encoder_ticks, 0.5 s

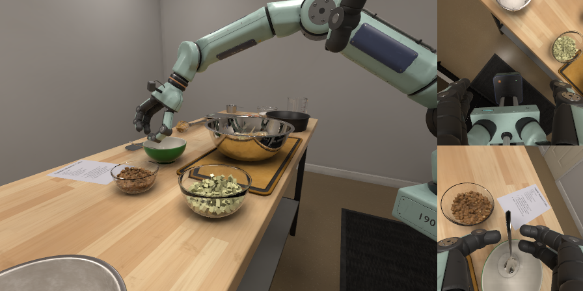R joints 24 41 -20 60 12 50 -3, 748 -654 115, 55 -1 -83, 37 -89 26, 31, tips 0 -28 159, 15 26 160, -15 26 160. L joints -44 36 -5 63 -51 116 91, 529 -61 360, 0 0 -100, 0 -100 0, 152, tips 0 92 177, 15 -91 178, -15 -91 178. Torso joints 525. Camera 764 101 320, -30 -90 -31, -95 32 1
2316,2516,1816,2731,2183,2622,2015,31,0,-28,159,15,26,160,-15,26,160,1552,2456,1995,2761,1466,3367,3088,152,0,92,177,15,-91,178,-15,-91,178,525

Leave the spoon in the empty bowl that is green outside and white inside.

2254,2392,1784,2822,2126,2660,2040,32,0,-28,158,15,26,160,-15,26,160,1552,2457,1995,2760,1466,3367,3088,152,0,92,177,15,-91,178,-15,-91,178,525
